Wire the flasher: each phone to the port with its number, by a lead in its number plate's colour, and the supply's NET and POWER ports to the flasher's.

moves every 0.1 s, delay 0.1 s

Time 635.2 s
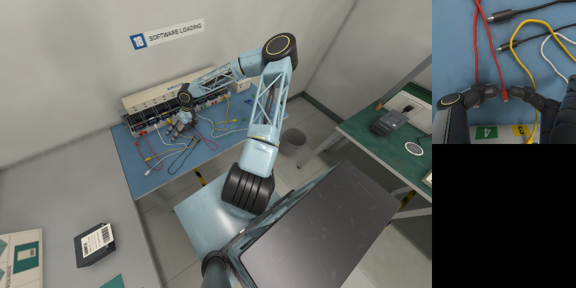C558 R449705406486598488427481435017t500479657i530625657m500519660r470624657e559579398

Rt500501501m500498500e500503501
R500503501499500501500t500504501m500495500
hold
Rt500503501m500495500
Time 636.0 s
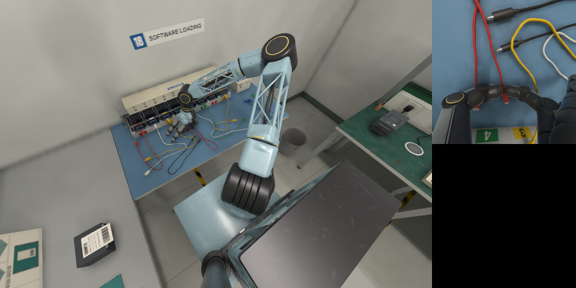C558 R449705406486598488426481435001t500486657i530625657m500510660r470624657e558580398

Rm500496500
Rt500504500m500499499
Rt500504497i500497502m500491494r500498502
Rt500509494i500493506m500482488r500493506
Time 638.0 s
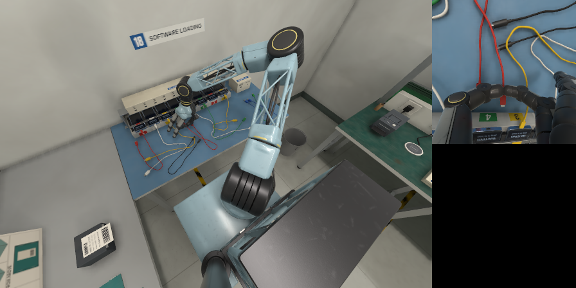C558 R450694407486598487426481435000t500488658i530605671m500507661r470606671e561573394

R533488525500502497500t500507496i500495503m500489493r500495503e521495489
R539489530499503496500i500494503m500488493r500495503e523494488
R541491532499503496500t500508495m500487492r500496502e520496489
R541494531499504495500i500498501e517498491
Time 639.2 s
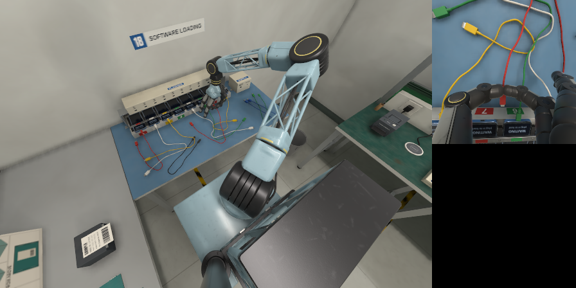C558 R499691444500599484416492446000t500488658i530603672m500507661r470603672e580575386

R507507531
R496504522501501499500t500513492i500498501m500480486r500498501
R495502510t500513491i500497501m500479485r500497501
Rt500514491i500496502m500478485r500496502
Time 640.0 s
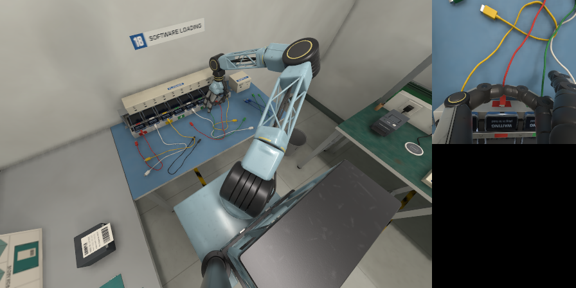C558 R502693456502599485415493447000t500488658i530597675m500507661r470599674e577580390

R500501500499500503500t500505497i500508496m500491495r500506497
R501501501497499509500t500504498i500512494m500493496r500509495
R502501501497499510500t500504497i500511494r500510494
Rt500505497m500492495
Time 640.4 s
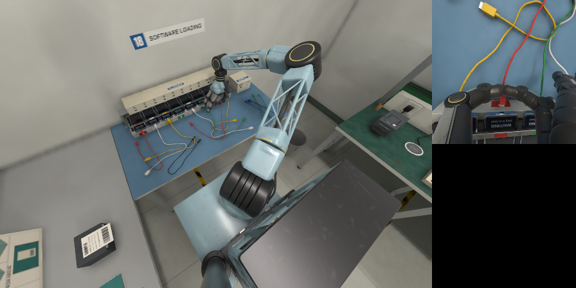C558 R503693456495598482417486447000t500488659i530606671m500507661r470606671e579582389

R498500499500500502500i500503498m500491495r500503498
Rt500506496i500498501m500490494r500498501
R501500500i500496502r500494504
Rt500507496i500494503m500489493r500493504
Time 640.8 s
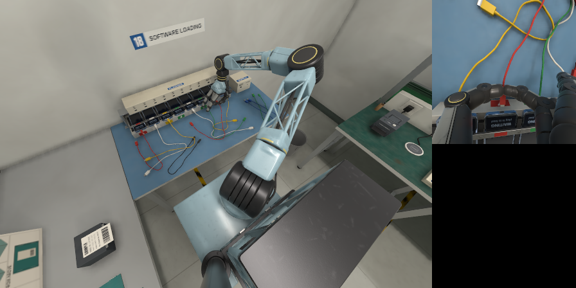C558 R502693456491598482417483447000t500488659i530609669m500507661r470609668e582584389

R499499501i500493504m500488493r500492504
R497499505499499496500t500508495i500492505m500487492r500492504e489502507
R494499509499499493500i500492504r500493504
R493501508500499494500i500494503m500486491r500495503
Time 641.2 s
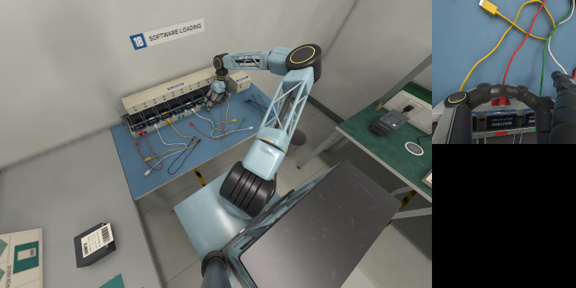C558 R501693457495598481417485446000t500488659i530601673m500507661r470600673e580585390

R496501505t500509494m500485490
R499502504r500497501
R498502504500500500500t500510494i500501499m500484490r500498501
R497501504498500503500t500510493i500503499m500483489r500499501
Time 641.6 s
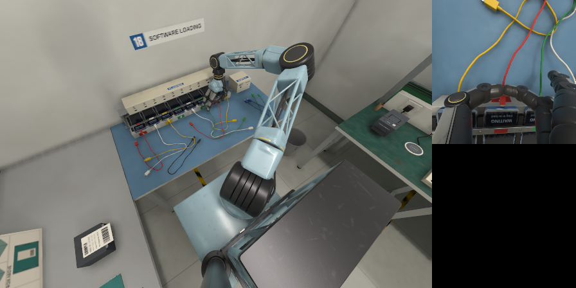C558 R500694459498598481417488445000t500488659i530597675m500507661r470601673e575585392

R498500504496500506500t500511493i500504498m500482488r500499500
R498500505495500507500i500504498r500501500
R497500505496500506500t500512492m500481487r500501500
R495499505497499504500r500501500
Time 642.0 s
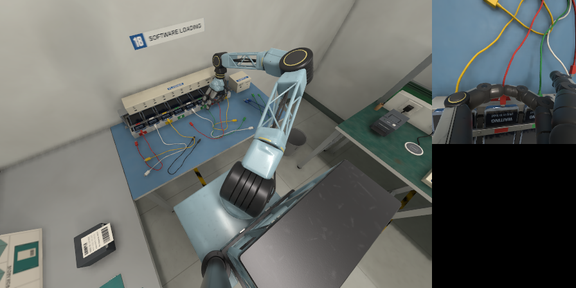C558 R499694460491597476419478446000t500488659i530601673m500507661r470601673e577589393

R494499506t500513492i500499500m500480486r500499500
R494499507t500513491m500479485
R494499507t500514491i500498501m500478485r500498501
Ri500498501m500477484r500498501
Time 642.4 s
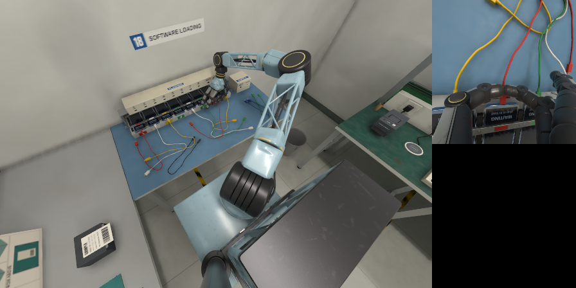C558 R499694461489596473420475445000t500488659i530600673m500507661r470601673e577592394

hold
Rt500515489i500497502m500475482r500497501
hold
R497499503t500516489i500497502r500497502
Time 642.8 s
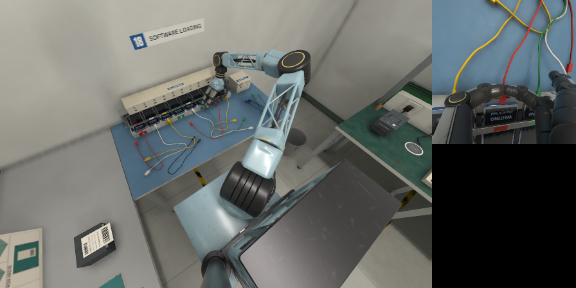C558 R498694462489596474420476445000t500489659i530598675m500507662r470598675e576592395

R498499501
R499499500
R500499498
hold
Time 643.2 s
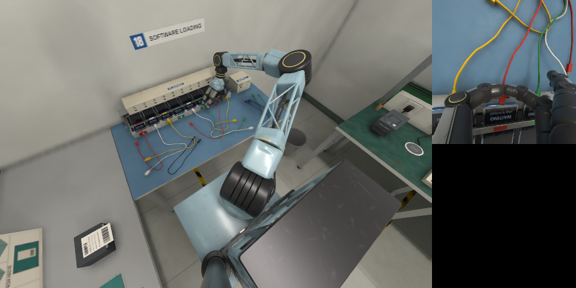C558 R499694461489596474420476445000t500489659i530596676m500507662r470596676e577591394

Rt500515490i500498500m500477483r500499500
Rm500476482
Rt500516489i500499500m500475481r500499500
Ri500501500m500475482
Rt500510492i500509496m500483487r500508496
Rt500500497i500517491m500498495r500517491
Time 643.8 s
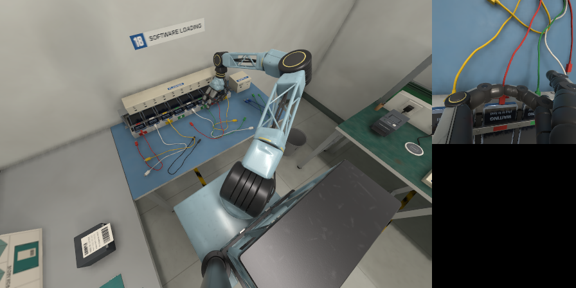C558 R499694461489596474420476445000t500489659i530595676m500507662r470595676e577591394

Rt500493499i500525485m500509498r500527483
Rt500491500m500511499r500522484
Rt500491500i500515488m500512500r500514489
Rt500495500m500505501
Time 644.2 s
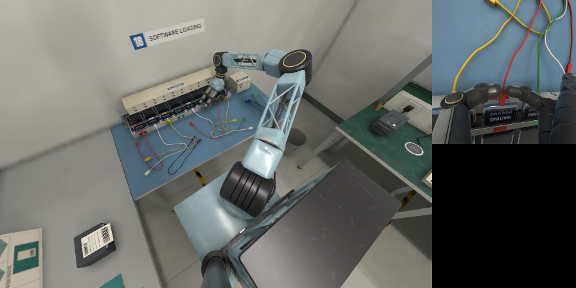C558 R499694461489596474420475445009t500483658i530619662m500515660r470620661e577591394

R500500500t500499500
Ri500505496r500501499
hold
hold
R503488498e505496496
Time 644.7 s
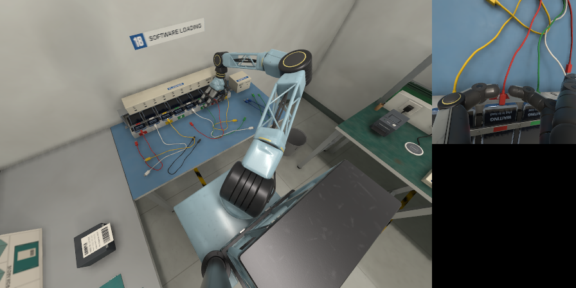C558 R499694461488596474420475445015t500480658i530622660m500518660r470624657e577591394

R508477496500502500500e510488491
R516478487501511500500e521479481
R521488479502522499500e531474472
R522496476503529499500e532473469
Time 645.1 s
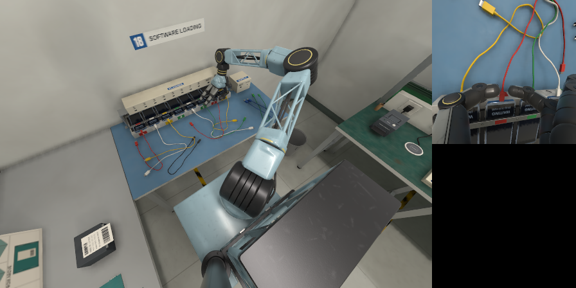C558 R502687458487596475417476450015t500480658i530623658m500518660r470624657e582586390

R518499478503532498500e526472470
R515502481502533498500
R514501483502533498500
R514500483502532498500
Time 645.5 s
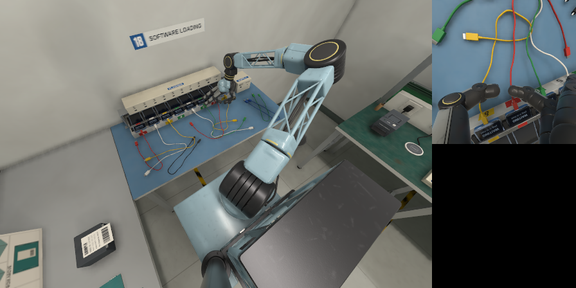C558 R509687450482597487402481491015t500480658i530623658m500518660r470624657e592574378

R512499483502532498500e500465477
R512500484502533497500e495465479
R512500485501533497500
R512500485500533497500
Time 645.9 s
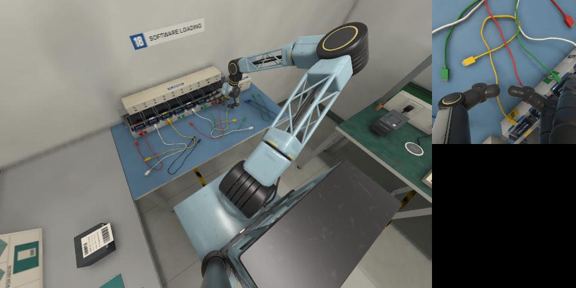C558 R515687443482598499408484537015t500480658i530623658m500518660r470624657e592559368

R512500485500533496500
R512501484500532496500e474466488
R512502484500532496500e473471490
R514504483499533497500
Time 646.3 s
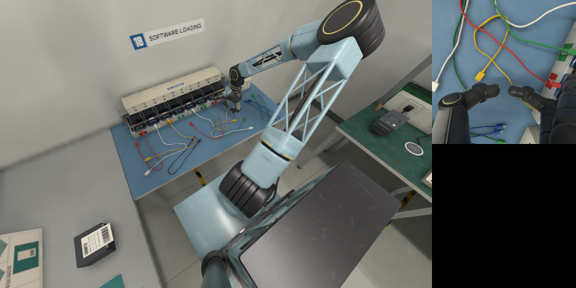C558 R520687437489599506435488575015t500480658i530623658m500518660r470624657e582544362

R514505483498533497500
R515506482498530497500
R514507483498525497500
R509504488499515498500
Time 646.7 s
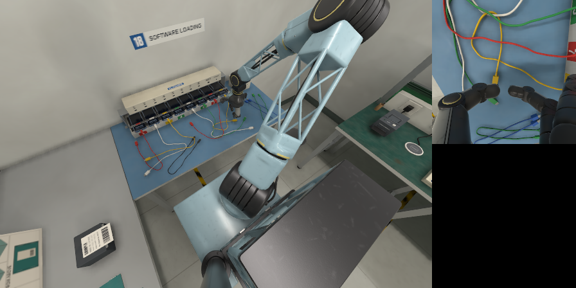C558 R526690430496600508476492597015t500480658i530623658m500518660r470624657e571534359

hold
R501500500
hold
hold
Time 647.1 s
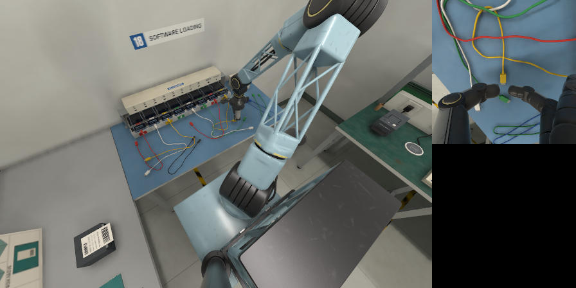C558 R529691427499600507489493599015t500480658i530623658m500518660r470624657e567532359

hold
R494509499500498500500e500506508
R489519500500497500500e496511516
R488524500e493513519
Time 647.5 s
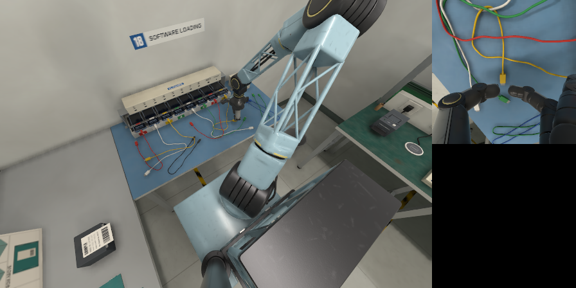C558 R528692427499600507488493599015t500480658i530623658m500518660r470624657e567533360

R490522500501498500500
R494519499
R496516500
R498513500500500500500
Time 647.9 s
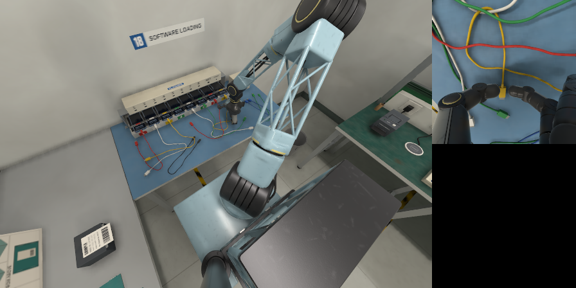C558 R524701427499600508485492599015t500480658i530623658m500518660r470624657e564538367

R500510500
R500506499
hold
Rt500499500
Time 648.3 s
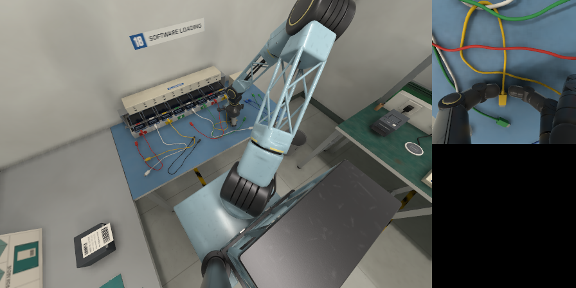C558 R523706427499600507485492599014t500480658i530623658m500518660r470624657e562540370

Rt500501500i500501499m500498500
Rt500504500m500495500
Rm500495500
Rt500504500m500495500
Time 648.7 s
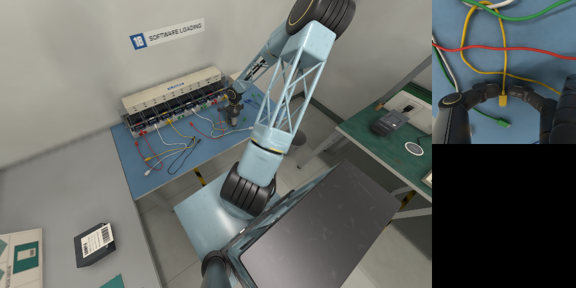C558 R523706427499600507485492599012t500481658i530623659m500516660r470624657e562540370

Rt500504500i500502498m500495500
Rm500495500
Rt500504500m500495500
Rt500504500m500496500
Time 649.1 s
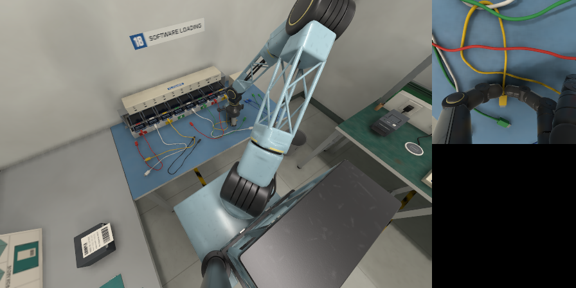C558 R523706427499600508485492599001t500486658i530622659m500510660r470624657e562540370

Rt500502499i500502498m500495497r500499501
Rt500503498i500501499m500493496r500496503
Ri500499500r500495504
Rr500495504
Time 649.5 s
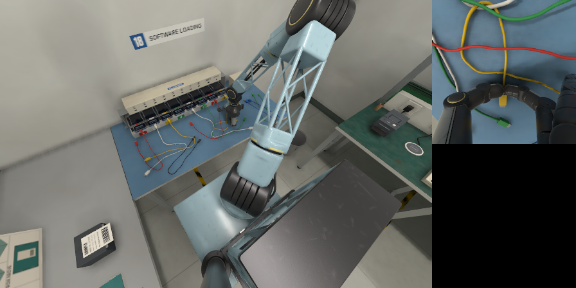C558 R523706427499600508485492599000t500487658i530621660m500509661r470623658e562540370

hold
Ri500502498r500497503
Ri500503498r500496503
R500498500i500503498r500495504
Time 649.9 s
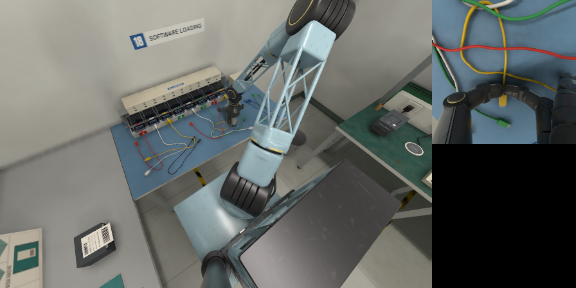C558 R523706427499600508485492599000t500487658i530616665m500509661r470619662e562540370

R500495500i500503498r500495504
R500487500
R500479500
R500475500r500498501e508489484
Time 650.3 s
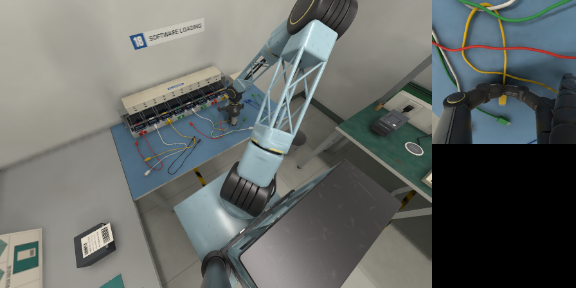C558 R524703427499600508485492599000t500487658i530617663m500509661r470614666e563538368

R500477500
R500486500
Ri500501499r500501500
R500500500
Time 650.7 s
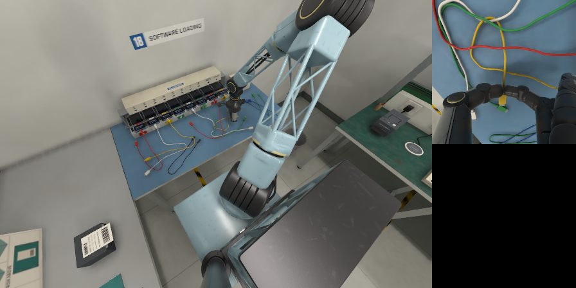C558 R523695427499600508485492599000t500487658i530617664m500509661r470611667e564534363

Ri500501499
R499499501500499500500r500500499
R490495506500492500500r500502498
R482489511500484499500r500501499
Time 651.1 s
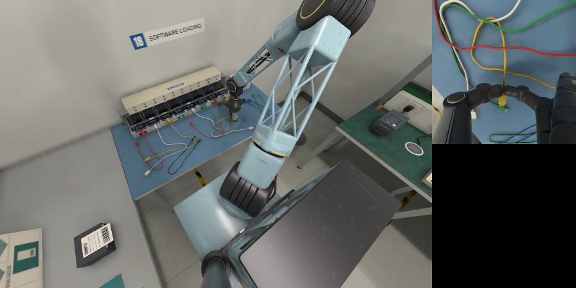C558 R523694427499600508484492598000t500487658i530614666m500509661r470612667e565534363

R476485515500475498500r500499501
R475484515500470498500r500499501e507509506
R476485514501468498500i500504497e510510506
R478486512501468499500r500501499e510510505
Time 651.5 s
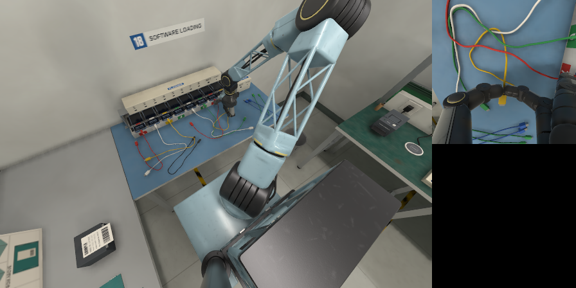C558 R515689432499600507453493588000t500487658i530614666m500509661r470613667e566536365

R479486511501468499500i500504496r500502498e509509505
R480486509501468499500i500503497e509510505
R481486509502467499500r500502498e509510505
R480486509502467499500r500502499e510512506
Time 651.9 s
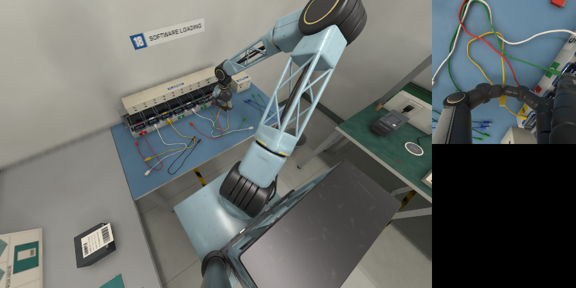C558 R506683437497600508418493557000t500487658i530615665m500508661r470614665e570541367

R480487510502468499500e509513507
R481488511502468499500e509515508
R480489512502468500500e509517510
R480488514502468500500e508519512
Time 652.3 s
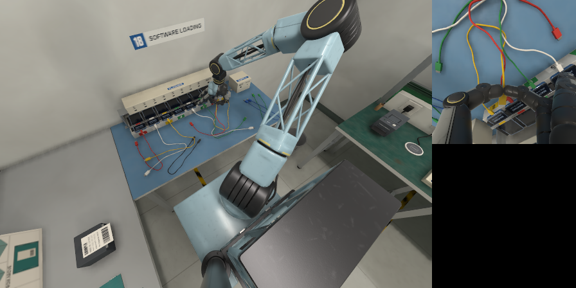C558 R497677441494600508401493513000t500487658i530614666m500508661r470616664e574546370

R479489517502468500500e506521514
R477489519502468501500e503523517
R473489524502470501500e498525520
R471490528502473501500e491526523
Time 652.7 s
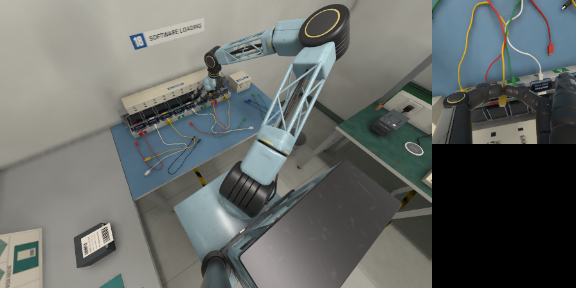C558 R489673448490599507406493466000t500487658i530614666m500508661r470616664e576555376

R474494528502483500500e486521522
R480498524501494500500
R489500514
hold
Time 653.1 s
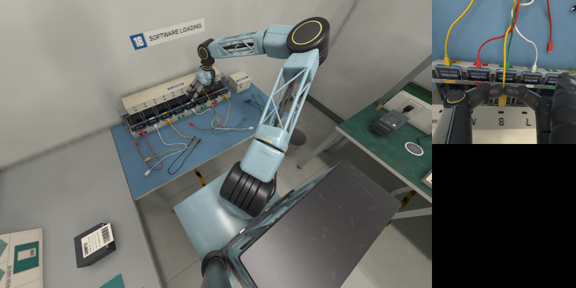C558 R478670459488599506418493443000t500487658i530614666m500508661r470616664e571564385

Ri500505496r500498501
R501500500i500504497
Rr500497502
R500500500
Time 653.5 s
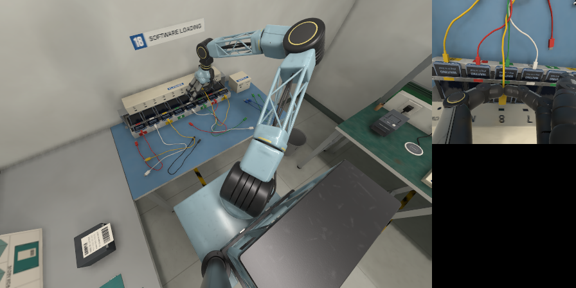C558 R477670460488599506418493443000t500487658i530615665m500508661r470614665e570564386

hold
R498499503
R495500509499499499500
R493501510499499498500
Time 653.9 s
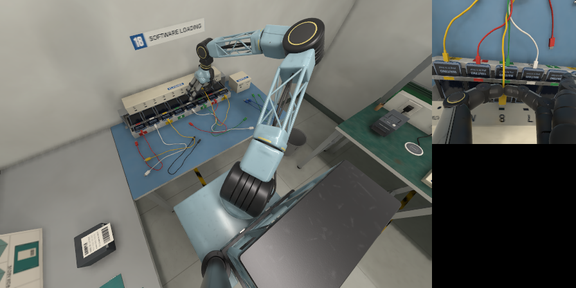C558 R477670461488599506418493443000t500487658i530617664m500508661r470613666e570565386

R494502507
R497501504
R498501503
R497501504
